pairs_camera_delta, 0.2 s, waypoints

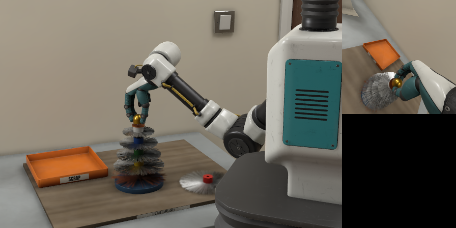R -97 12 1606, 1 96 29, -69 -21 69, 21, tips 15 28 124, 25 64 125, 6 64 125, -9 40 59, -21 41 54. Base. Camera 1468, 0 -96 -29

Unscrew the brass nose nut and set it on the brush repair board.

position x=+0 y=+0 z=+0 rotation rx=-0.2 ry=-26.4 rz=-7.6 grip=-15 thumb thumb_x=+2 thumb_y=+19 thumb_z=-6 index index_x=-2 index_y=-11 index_z=-4 middle middle_x=+0 middle_y=-7 middle_z=-3 ring ring_x=-1 ring_y=+1 ring_z=-2 little little_x=+0 little_y=+0 little_z=-2 | base forward=+0 left=+0 turn_left=+0.0
